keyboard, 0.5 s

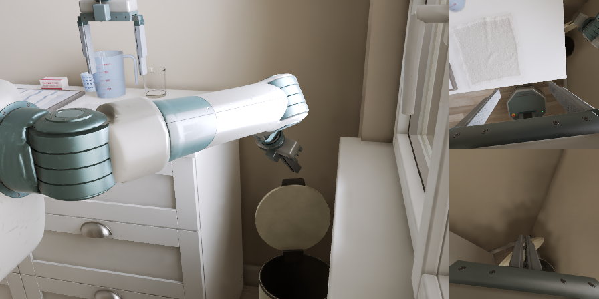R 199 638 1278, 44 76 48, 72 3 -70, 5. L -278 254 1093, 0 100 0, 97 0 -26, 128. Camera 1292, -2 40 91, 100 4 0

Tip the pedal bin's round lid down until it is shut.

R> d1 f53 w13 z2
